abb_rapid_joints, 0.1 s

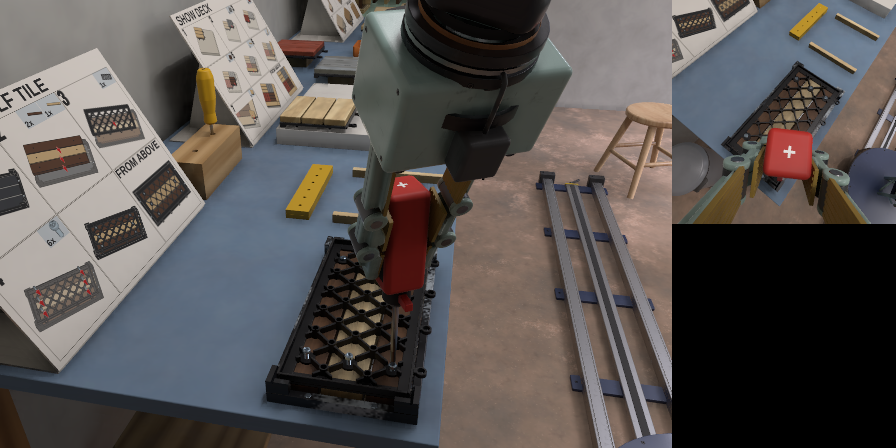R joints -39 41 120 -48 34 143, 608 286 146, 20 -37 -91, -87 -49 1, 41. Torso joints 228. Camera 563 777 452, 18 -85 -50, -98 -21 -1
MoveAbsJ [-38.7,40.9,119.8,-47.6,33.7,142.6], vmax, fine, tool0;
g_MoveTo 41.1;
Set_torso [227.9];

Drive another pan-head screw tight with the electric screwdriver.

MoveAbsJ [-38.5,41.2,120.1,-48.1,32.8,143.0], vmax, fine, tool0;
g_MoveTo 31.8;
